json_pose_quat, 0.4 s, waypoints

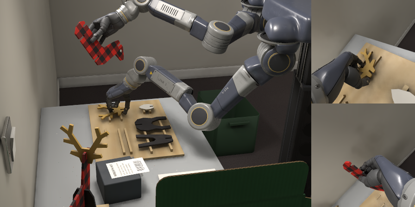R 691 66 1182, 34 84 -43, 82 -49 -30, 0, tips 15 37 125, 25 52 125, 4 52 126, -12 51 122, -27 49 109. L 612 5 873, 0 0 -100, -99 12 0, 25, tips 15 -19 124, 15 -75 125, 6 -43 75, -10 -40 66, -21 -39 60. Base. Camera 385 1457 1662, 5 -89 -46, -100 -6 1
{"right": {"position": [0.691, 0.066, 1.182], "rotation": [0.367, -0.772, -0.347, -0.387], "gripper": 0.000, "thumb": [0.015, 0.037, 0.125], "index": [0.025, 0.052, 0.125], "middle": [0.004, 0.052, 0.126], "ring": [-0.012, 0.051, 0.122], "little": [-0.027, 0.049, 0.109]}, "left": {"position": [0.612, 0.005, 0.873], "rotation": [0.001, 0.662, -0.749, 0.000], "gripper": 0.025, "thumb": [0.015, -0.019, 0.124], "index": [0.015, -0.075, 0.125], "middle": [0.006, -0.043, 0.075], "ring": [-0.010, -0.040, 0.066], "little": [-0.021, -0.039, 0.060]}, "base": [0.000, 0.000, 0.000]}

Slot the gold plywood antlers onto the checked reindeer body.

{"right": {"position": [0.690, 0.066, 1.182], "thumb": [0.017, 0.069, 0.110], "index": [0.020, 0.038, 0.118], "middle": [0.005, 0.043, 0.121], "ring": [-0.011, 0.048, 0.121], "little": [-0.026, 0.048, 0.109]}, "left": {"gripper": 0.018, "thumb": [0.015, -0.025, 0.124], "index": [0.015, -0.070, 0.125], "middle": [0.006, -0.044, 0.074], "little": [-0.021, -0.040, 0.060]}}
